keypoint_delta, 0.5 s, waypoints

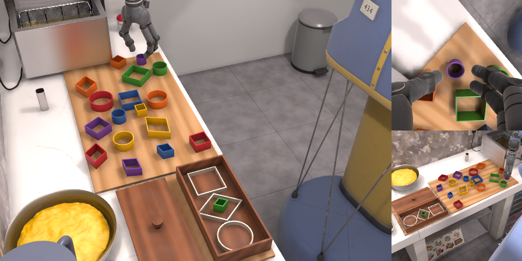R -199 885 1438, 4 100 -1, 88 -4 -48, 48, tips 0 -36 177, 15 35 178, -15 35 178. Base. Camera 958, 0 67 75, 100 0 0

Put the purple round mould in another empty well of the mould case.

R500503500502500498494502502t500500500i500500500m500500500 B500500500
